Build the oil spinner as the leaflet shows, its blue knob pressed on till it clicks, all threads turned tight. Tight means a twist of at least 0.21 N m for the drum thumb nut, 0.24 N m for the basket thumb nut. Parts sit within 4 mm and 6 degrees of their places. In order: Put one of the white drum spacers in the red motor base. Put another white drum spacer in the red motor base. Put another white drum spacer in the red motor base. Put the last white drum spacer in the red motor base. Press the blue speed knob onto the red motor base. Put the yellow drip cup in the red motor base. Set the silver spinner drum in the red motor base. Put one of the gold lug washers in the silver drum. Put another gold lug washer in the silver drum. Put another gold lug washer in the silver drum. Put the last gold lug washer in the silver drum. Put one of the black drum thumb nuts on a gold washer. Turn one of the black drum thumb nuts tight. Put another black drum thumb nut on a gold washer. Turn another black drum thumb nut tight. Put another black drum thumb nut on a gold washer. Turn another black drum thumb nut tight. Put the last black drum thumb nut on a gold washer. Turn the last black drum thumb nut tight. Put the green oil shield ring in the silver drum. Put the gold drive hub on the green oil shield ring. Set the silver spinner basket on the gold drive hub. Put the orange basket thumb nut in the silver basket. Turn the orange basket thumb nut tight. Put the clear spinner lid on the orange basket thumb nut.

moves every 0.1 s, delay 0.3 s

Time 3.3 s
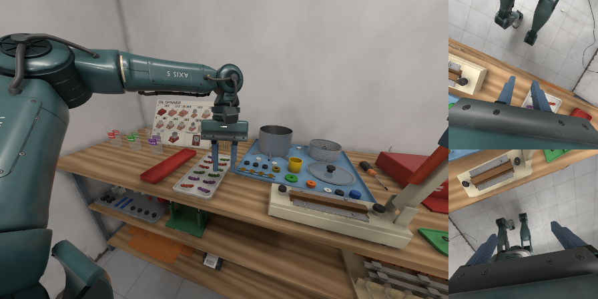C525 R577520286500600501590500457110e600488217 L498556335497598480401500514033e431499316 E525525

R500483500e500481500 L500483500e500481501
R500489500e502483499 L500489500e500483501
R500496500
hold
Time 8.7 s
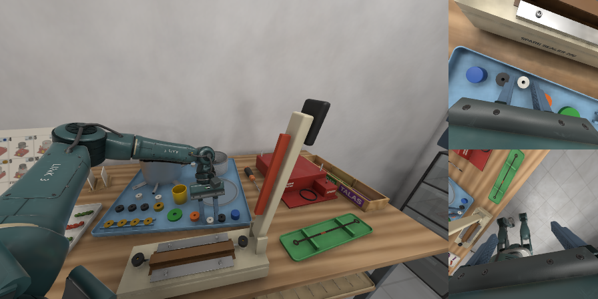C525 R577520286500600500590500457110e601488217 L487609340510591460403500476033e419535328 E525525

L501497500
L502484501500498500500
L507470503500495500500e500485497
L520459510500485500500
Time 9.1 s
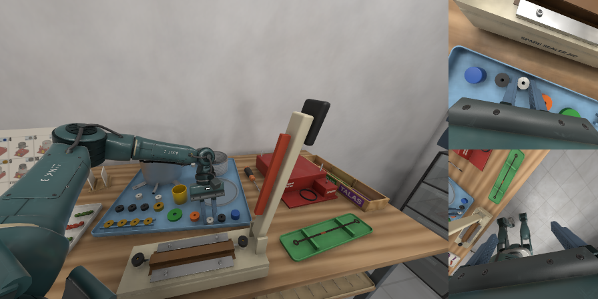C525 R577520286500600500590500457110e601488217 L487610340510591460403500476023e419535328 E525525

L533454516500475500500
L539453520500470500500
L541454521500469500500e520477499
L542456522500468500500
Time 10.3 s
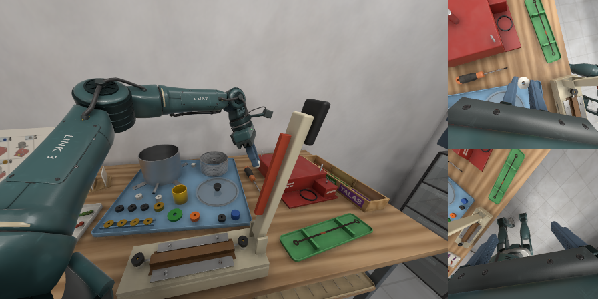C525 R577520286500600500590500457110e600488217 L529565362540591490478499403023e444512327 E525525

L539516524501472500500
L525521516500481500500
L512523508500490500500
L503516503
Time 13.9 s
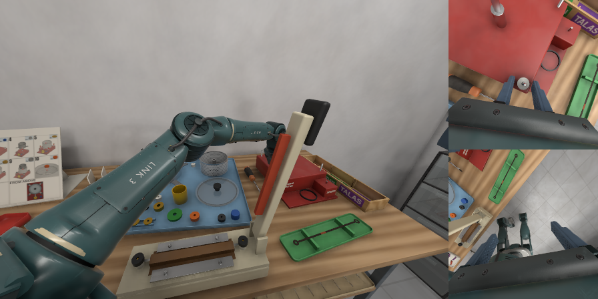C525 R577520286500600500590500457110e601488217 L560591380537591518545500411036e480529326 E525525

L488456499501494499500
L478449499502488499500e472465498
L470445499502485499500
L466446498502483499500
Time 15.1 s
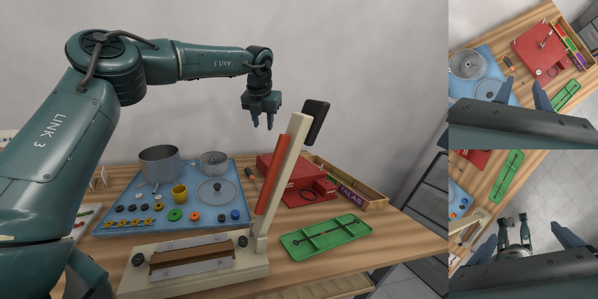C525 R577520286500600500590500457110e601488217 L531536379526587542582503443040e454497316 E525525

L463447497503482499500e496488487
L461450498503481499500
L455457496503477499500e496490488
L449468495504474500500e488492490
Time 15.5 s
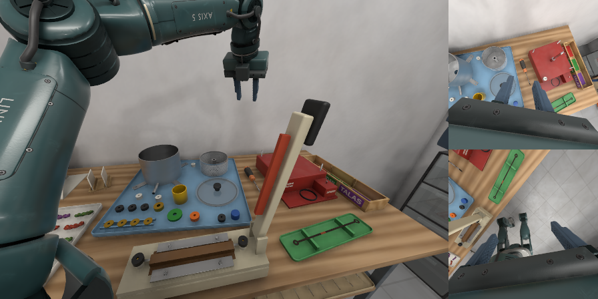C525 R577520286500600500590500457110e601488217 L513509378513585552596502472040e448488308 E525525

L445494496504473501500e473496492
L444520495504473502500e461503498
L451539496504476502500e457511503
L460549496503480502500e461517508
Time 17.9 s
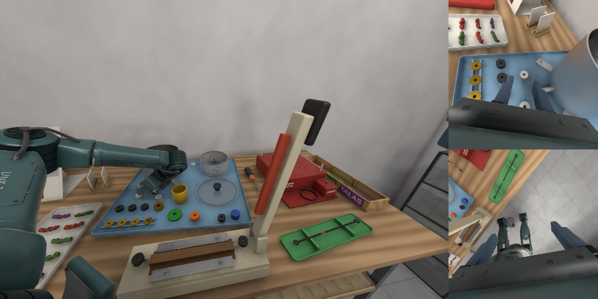C525 R577520286500600500590500457110e601488217 L421598367428566521528500596040e401534318 E525525

hold
hold
hold
L501500500
hold
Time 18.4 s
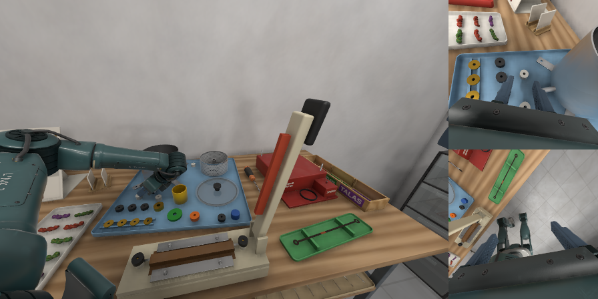C525 R577520286500600500590500457110e600488217 L421599367428566521528500596040e401535318 E525525

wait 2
L491508503e494508497
L483515506500499499500e492514496
L481518507e490512494
L483516507e492512495
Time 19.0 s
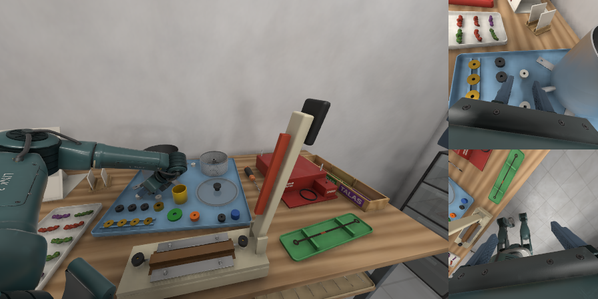C525 R577520286500600500590500457110e600487217 L421599367428566521528500596040e400536318 E525525

L486513505
L490510503
L493506501
L496504501500500500460
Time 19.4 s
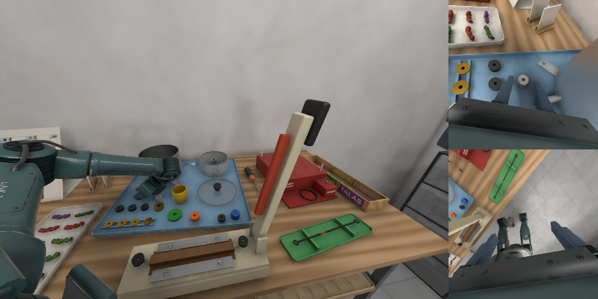C525 R577520286500600501590500457110e601488217 L413606370429567520527500596040e398541316 E525525

hold
hold
hold
hold
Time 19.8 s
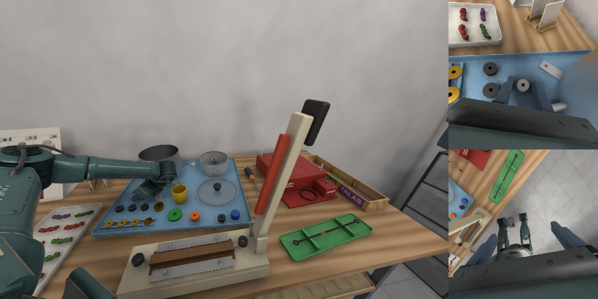C525 R577520286500600500590500457110e601488217 L410609371429567520527500596034e397542315 E525525

hold
L500497500500501500500
L502485501500502500500
L507472504500503500500
L522465513500510500500
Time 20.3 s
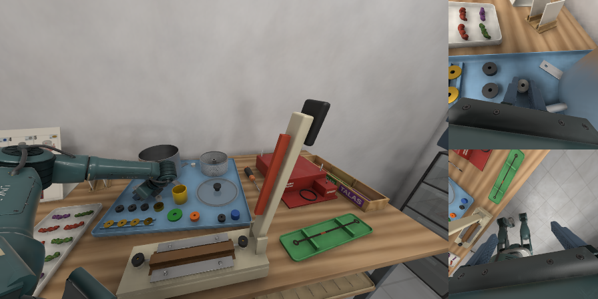C525 R577520286500600500590500457110e601488217 L410609371429567520527500596021e397542315 E525525

L536462522500518500500
L543462526500524500500
L546463527500529500500
L545466526500531500500
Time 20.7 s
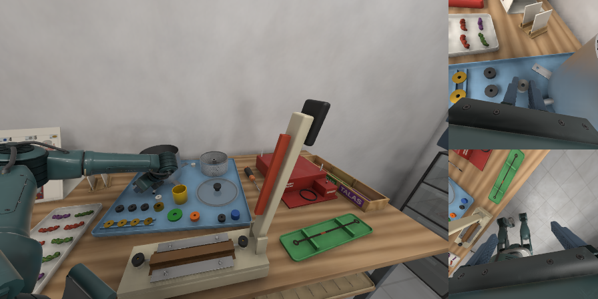C525 R577520286500600500590500457110e601488217 L415599373431567526535500594021e396540315 E525525

L543468525500531499500
L539471522500530499500e501489498
L534474518500527500500e500489497
L526481514501521500500
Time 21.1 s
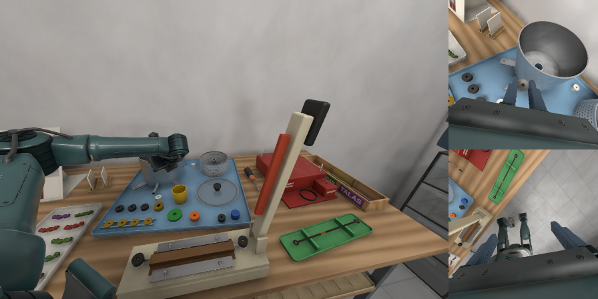C525 R577520286500600500590500457110e601488217 L434582385447567552570500571021e400534317 E525525

L519486510501516499500
L510493505500508500500
hold
L500500500500500500500
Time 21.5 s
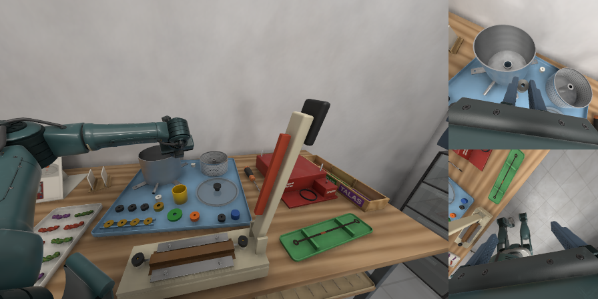C525 R577520286500600500590500457110e600488217 L450570393473567570593500536021e400530316 E525525

hold
hold
B500500493
B501499480
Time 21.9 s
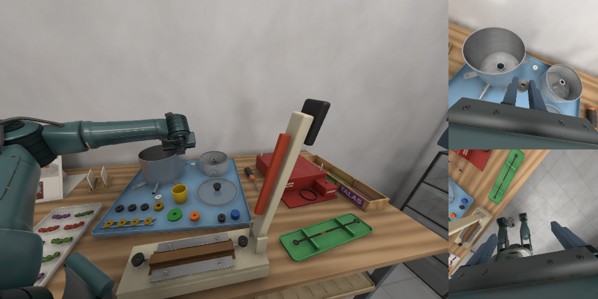C525 R577520286500600500590500457110e600488217 L452569394476567571595500531021e401530316 E525525

L501500500 B502498465
B504496452
B505496443
B505496435
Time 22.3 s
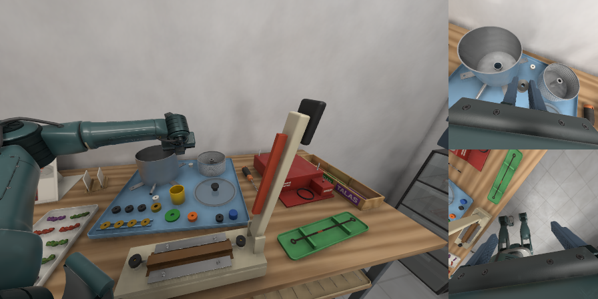C525 R577520286500600500590500457110e601488217 L452569394477567571595500531021e401530316 E525525

B505495429
B505495428
B505495431
B504496435
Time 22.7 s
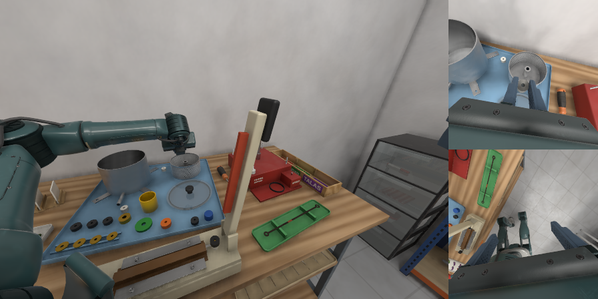C525 R577520286500600500590500457110e601488214 L452569394476567570595500532021e404530319 E525525

B504496443
B503497453
B503498464
B502499478
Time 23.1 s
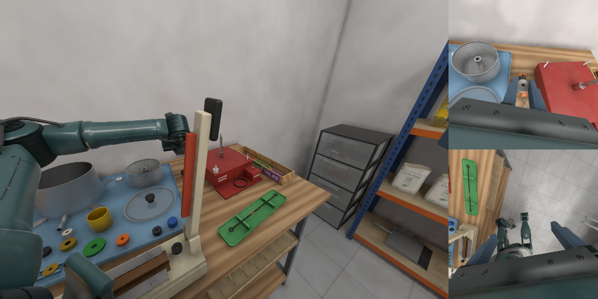C525 R577520286500600501590500457110e601488215 L452569394476567570595500532021e403530318 E525525

hold
hold
hold
hold
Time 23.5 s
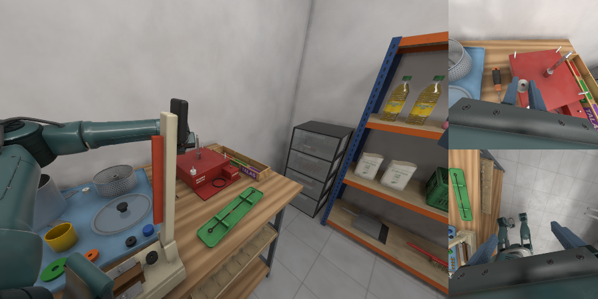C525 R577520286500600501590500457110e600488217 L452569394476567570595500532021e400530316 E525525

hold
L512500506500508500500
L526499513500518500500
L537499518500525500500
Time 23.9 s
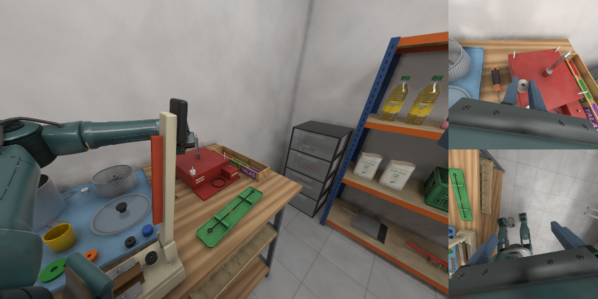C525 R577520286500600500590500457110e601488217 L452569394477567571595500532021e401530316 E525525

L545499521500530500500
L551498523500532499500
L553498523500533499500e520495512
L555500523500532500500e526497515
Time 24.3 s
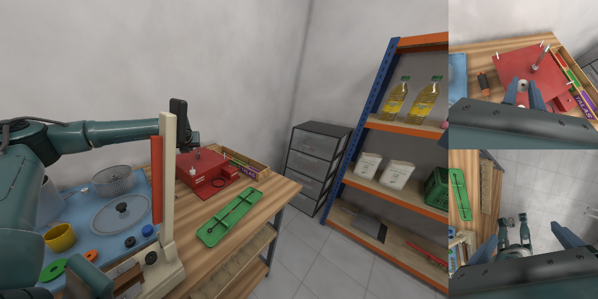C525 R577520286500600500590500457110e600488217 L462569399493567574600500509021e402530318 E525525

L550502521501528499500e529503517
L534511515501519499500
L517517507501510500500
L506513502500504500500
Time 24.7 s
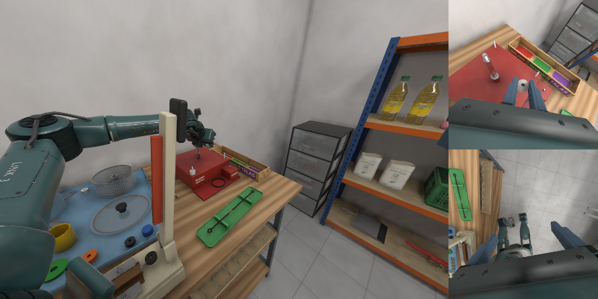C525 R577520286500600500590500457110e600488217 L485568409528567568592500461021e411529323 E525525

hold
hold
L508504511
L515508520
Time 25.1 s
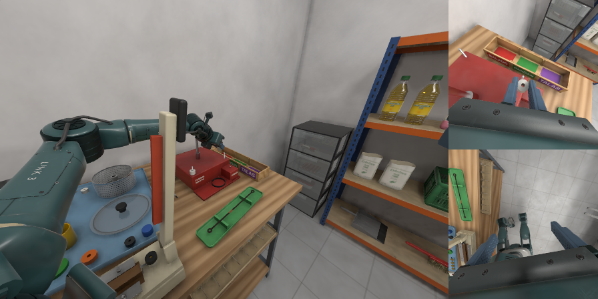C525 R577520286500600500590500457110e600487217 L495574413541567562583500444021e418532327 E525525

L514511518
L509510512500500500500
L504510506
L501511502
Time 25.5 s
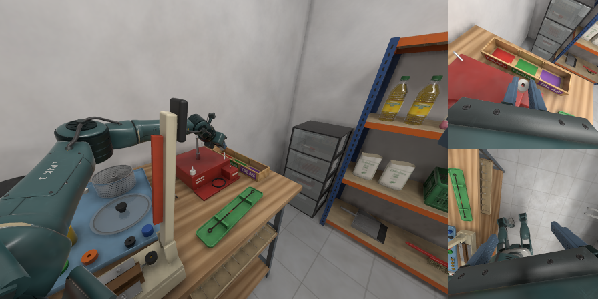C525 R577520286500600500590500457110e600487217 L499576418541567562583500444021e425534330 E525525

L500511500
L500509500
L499506500
L500502500
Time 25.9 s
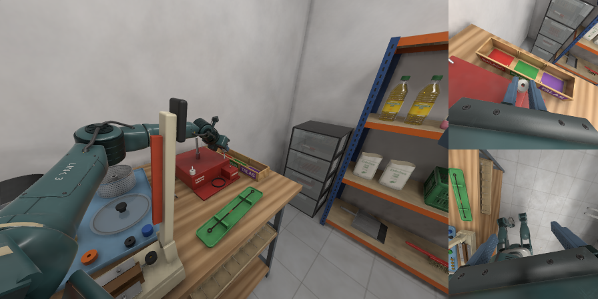C525 R577520286500600500590500457110e600487217 L501580421541567562583500444021e428536331 E525525

hold
hold
L500507500
L500515500
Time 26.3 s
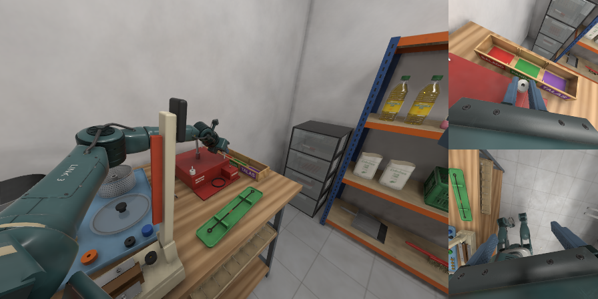C525 R577520286500600500590500457110e600488217 L501583421541567562583500444021e427537332 E525525

L500517500
L500514500500500500515
L500507500
L500502500
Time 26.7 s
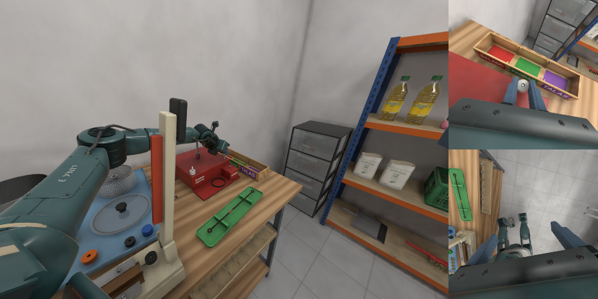C525 R577520286500600500590500457110e600488217 L501587421541567562583500444021e428539332 E525525

hold
L500498500
L500484500
L500467500500500500504
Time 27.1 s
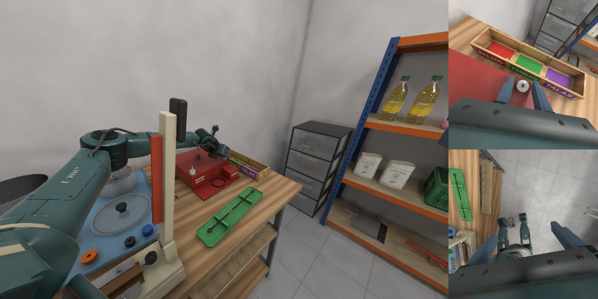C525 R577520286500600500590500457110e600488217 L501589421541567562583500444036e428540332 E525525

L499452500499497501500e502477497
L494445498497493501500e503472496
L477449491496485501500e492470491
L457462484495478501500
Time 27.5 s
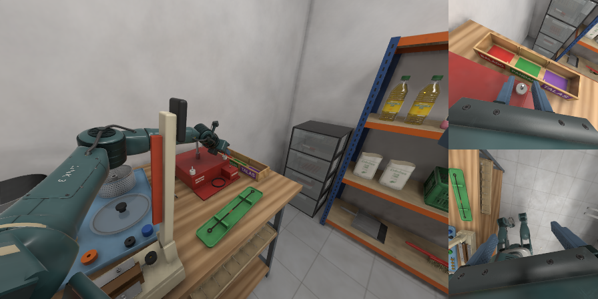C525 R577520286500600500590500457110e600487217 L501580421541567562583500445040e428534331 E525525

L444473480495474500500
L439482477495472500500
L437487475495471500500
L437490474496472500500
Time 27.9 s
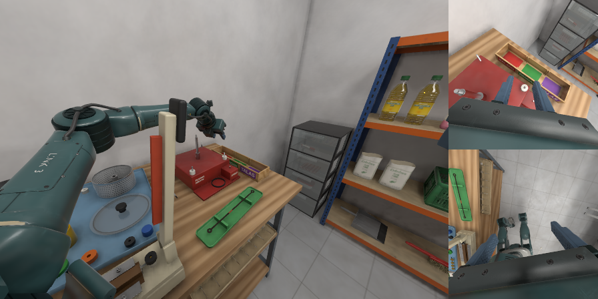C525 R577520286500600500590500457110e600488217 L488559416524572566595498468040e420523325 E525525

L436492473495472500500
L436493474495472500500e476499483
L436494475495472500500e478500483
L435497476495471499500
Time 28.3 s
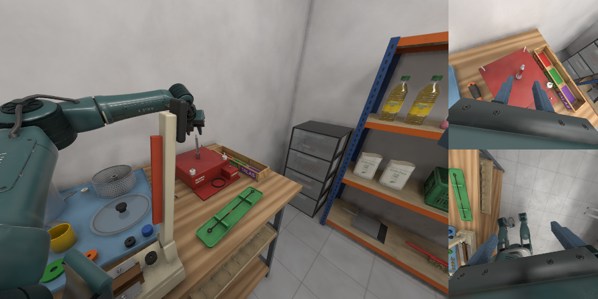C525 R577520286500600500590500457110e600488217 L460553405496576565599497510040e406522317 E525525

L435501478495471499500
L434503480496471499500
L434506482497471498500
L434510485497470497500
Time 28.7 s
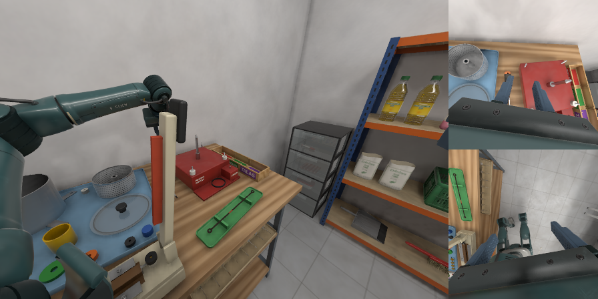C525 R577520286500600500590500457110e601488217 L431551394471580552586497551040e397524311 E525525

L434513488497470497500
L435515489497471497500e493507494
L437516490498471497500e496504496
L437517491499471496500
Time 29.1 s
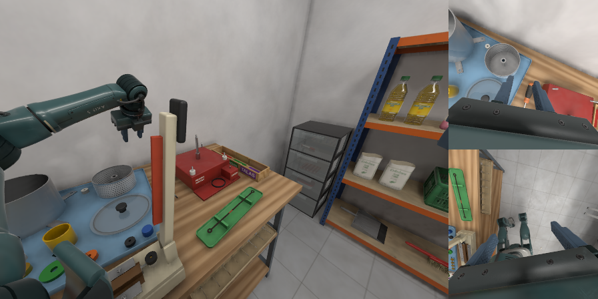C525 R577520286500600500590500457110e601488217 L406553388457583535560497580040e392528307 E525525

L440522491498472496500
L444526492498473496500
L452536493499475497500
L465547495500480497500
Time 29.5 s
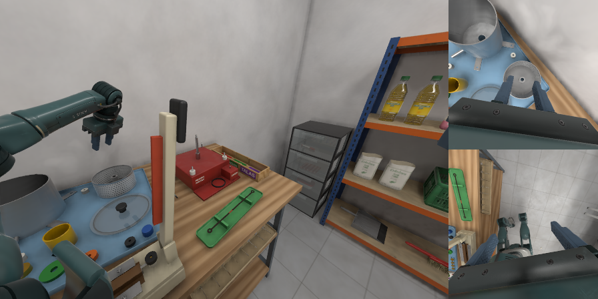C525 R577520286500600501590500457110e601488217 L378560383452587511519498598040e390531306 E525525

L481553498501488497500
L494552500501494498500
L498542500
L499530500500499499500
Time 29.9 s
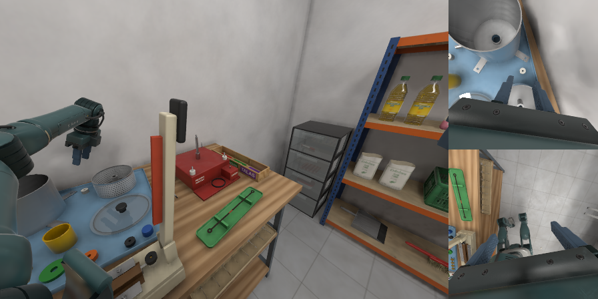C525 R577520286500600501590500457110e601488217 L357576380458590492482500598040e394534311 E525525

L500515500
L500504500
L500500500
hold
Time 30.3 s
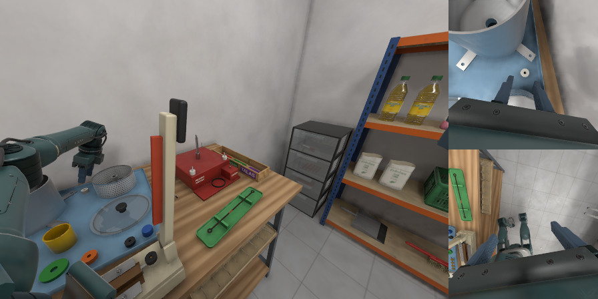C525 R577520286500600501590500457110e601488217 L355596380461591489475501597040e394541313 E525525

L499502501
L495510501
L491519501501501500500
L489522500
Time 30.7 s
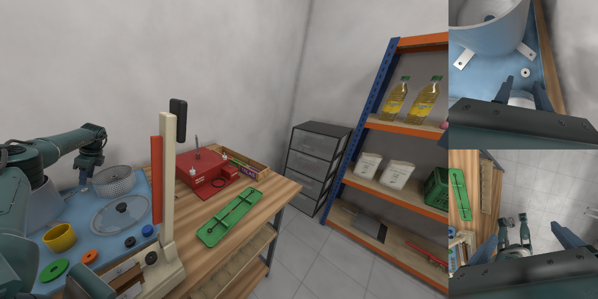C525 R577520286500600500590500457110e601488217 L355596380461591490475500597040e394541313 E525525

L489521499
L492517499
L495512499
L497508500
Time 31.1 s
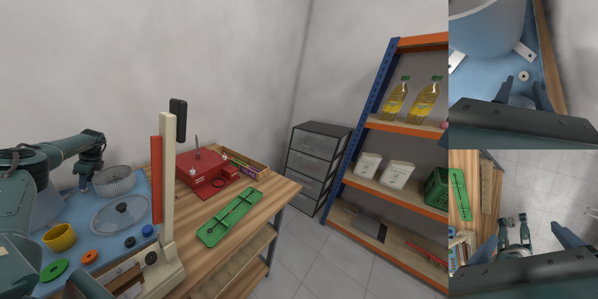C525 R577520286500600500590500457110e601488217 L351603380461591491476500597040e395544314 E525525

L498505500500500500460
hold
hold
hold
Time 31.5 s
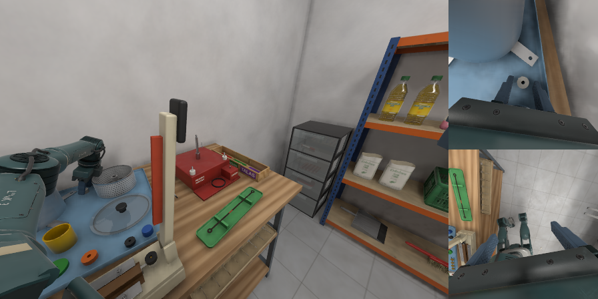C525 R577520286500600500590500457110e601488217 L349609380461591491476500597040e397547316 E525525

hold
hold
L500497499
L500484500
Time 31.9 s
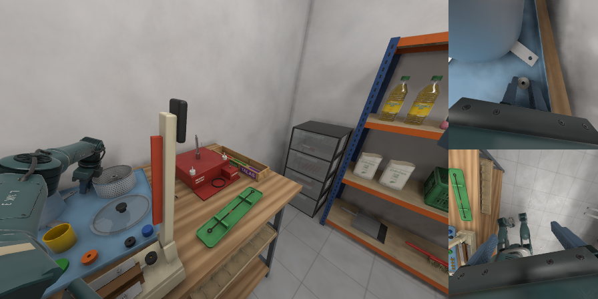C525 R577520286500600500590500457110e601488217 L349610380461591491476500597023e397547316 E525525

L500468500
L501452500500502500500
L501442500500504500500
L502436501500506500500
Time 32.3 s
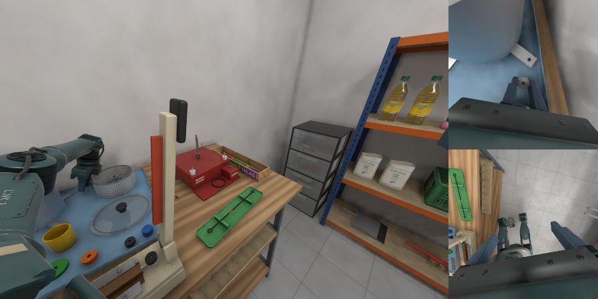C525 R577520286500600500590500457110e601488217 L348605380461591491476500597023e396546315 E525525

L507437503499507500500
L520444510499511501500
L535453517500517501500
L548471521500520500500
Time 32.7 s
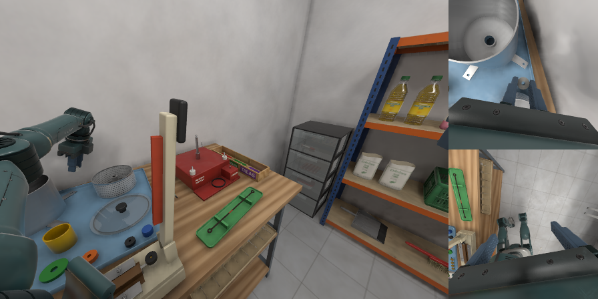C525 R577520286500600500590500457110e601488217 L349579380461592494483499599023e394537312 E525525

L556485525500522500500
L560495528500523500500e509492506
L561499527500522499500e513492509
L561500527500522499500e517493511
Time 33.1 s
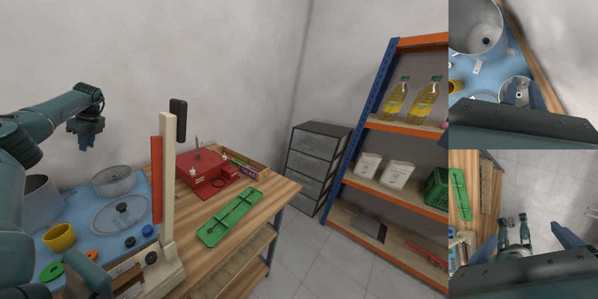C525 R577520286500600500590500457110e601488217 L370561389459591506514499599023e397529313 E525525

L562500527500522499500
L562500527500523500500
L561501526500523500500
L562502526500523499500
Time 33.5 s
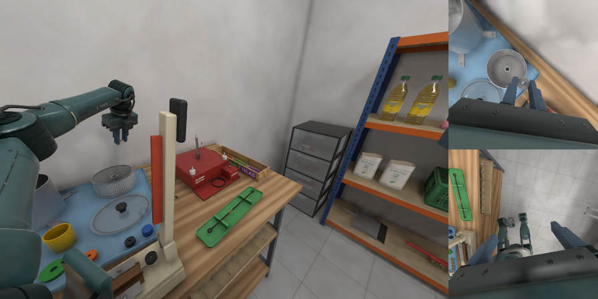C525 R577520286500600500590500457110e601488217 L394560400463591518543500590023e402526316 E525525

L560504526500523499500
L550515522501522500500
L536526515501520500500
L518529508500513499500
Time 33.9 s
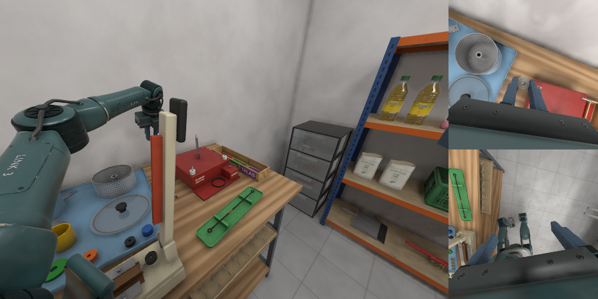C525 R577520286500600500590500457110e600488217 L421561411472592529571500570023e414524323 E525525

L505526503500506499500
L500516500
hold
hold
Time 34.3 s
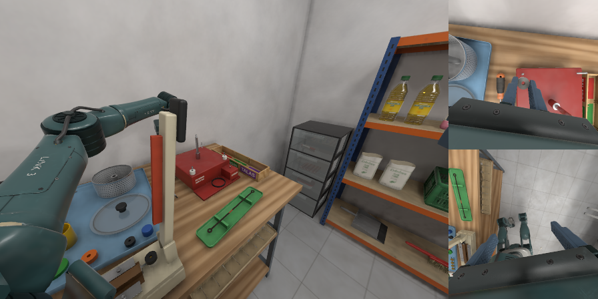C525 R577520286500600500590500457110e600487217 L435573417480592535587500550023e419529327 E525525

hold
L495504506
L492509512
L495511510
L498510506
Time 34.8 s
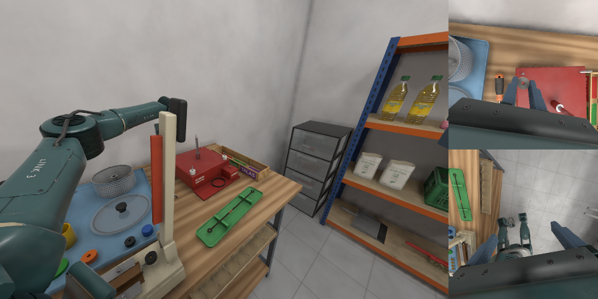C525 R577520286500600500590500457110e600488217 L434574417480591535587499550023e419530328 E525525

L498508502
L499508500
L500508500
L500508500
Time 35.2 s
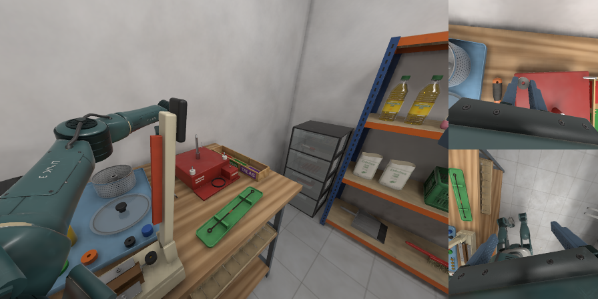C525 R577520286500600500590500457110e600488217 L432579421480592535587499550023e422532329 E525525

hold
hold
hold
L500508500
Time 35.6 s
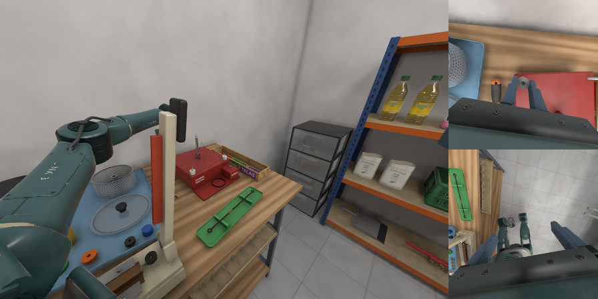C525 R577520286500600500590500457110e600488217 L432582421480591535587499550023e422534329 E525525

L500516500
L500517500
L500514500500500500513
L500508500
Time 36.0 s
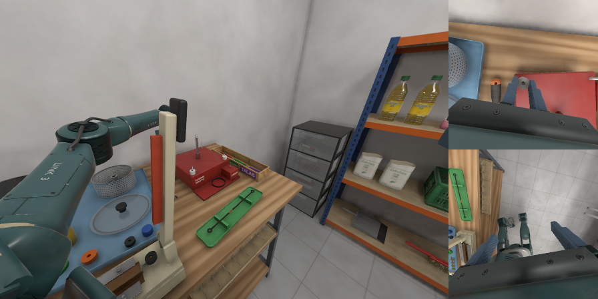C525 R577520286500600500590500457110e600488217 L432584421480592535587499550023e421534329 E525525

hold
hold
L500497500
L500485500
